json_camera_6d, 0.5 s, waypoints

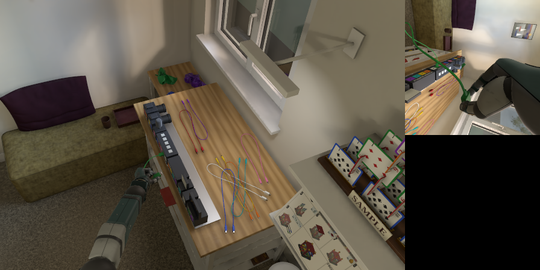R -202 174 1364, 57 6 82, -64 -59 49, 7, tips 15 31 125, 15 61 125, 7 45 63. Base. Camera 2351, 4 -66 -75
{"arm": {"position": [-0.202, 0.174, 1.364], "rotation": [-0.511, 0.805, 0.301, -0.643, -0.591, 0.488], "gripper": 0.007, "thumb": [0.015, 0.031, 0.125], "index": [0.015, 0.061, 0.125], "middle": [0.007, 0.045, 0.063]}, "base": [0.000, 0.000, 0.000]}

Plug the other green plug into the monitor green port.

{"arm": {"position": [-0.203, 0.174, 1.365], "rotation": [-0.511, 0.806, 0.300, -0.643, -0.590, 0.488], "gripper": 0.000, "thumb": [0.017, 0.045, 0.121], "index": [0.017, 0.048, 0.121], "middle": [0.007, 0.045, 0.063]}, "base": [-0.092, 0.000, 0.000]}
